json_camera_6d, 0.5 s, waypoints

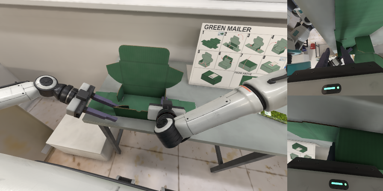R 100 21 558, 13 -31 94, -99 -11 10, 3. L -116 74 489, 86 41 31, 14 -76 63, 47. Base. Head 12 50. Camera 465, 0 -64 -77
{"right": {"position": [0.100, 0.021, 0.558], "rotation": [-0.078, 0.944, 0.321, -0.989, -0.114, 0.096], "gripper": 0.003}, "left": {"position": [-0.116, 0.074, 0.489], "rotation": [-0.496, 0.499, 0.711, 0.139, -0.762, 0.632], "gripper": 0.047}, "base": [0.000, 0.000, 0.000], "head": [0.211, 0.871]}

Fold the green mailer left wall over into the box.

{"right": {"position": [0.100, 0.021, 0.558], "rotation": [-0.080, 0.944, 0.321, -0.988, -0.118, 0.101], "gripper": 0.000}, "left": {"position": [-0.214, 0.012, 0.486], "rotation": [-0.556, 0.475, 0.683, 0.144, -0.754, 0.641], "gripper": 0.046}, "base": [0.000, 0.000, 0.000], "head": [0.211, 0.871]}
